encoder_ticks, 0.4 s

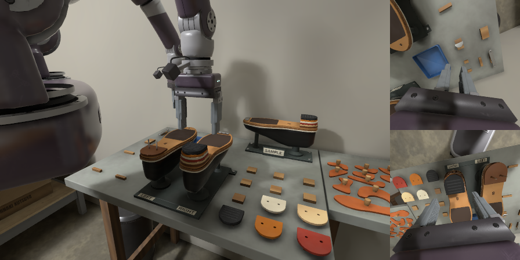R joints -24 18 27 110 0 25 -7, 366 -52 208, 0 0 -100, -53 85 0, 78. L joints 15 38 23 81 -1 38 -17, 496 304 178, 0 1 -100, 5 100 1, 24. Torso joints 802. Base. Camera 107 -452 359, 50 80 -32, 85 -53 -1
1773,2256,2354,3300,2044,2327,1964,78,2213,2484,2311,2964,2042,2479,1855,24,802,0,0,2048

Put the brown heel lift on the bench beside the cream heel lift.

1574,2238,2371,3331,2061,2298,2148,78,2213,2485,2310,2964,2042,2479,1855,24,801,0,0,2048
